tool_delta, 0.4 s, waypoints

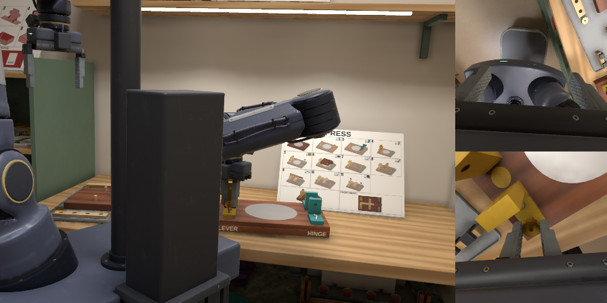R 20 353 1174, 0 100 0, 83 0 -55, 24. L -403 32 1007, 0 100 0, 64 0 77, 110. Base. Camera 436, 1 17 98, 100 -4 0

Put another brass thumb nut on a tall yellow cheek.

R501499510500501500476
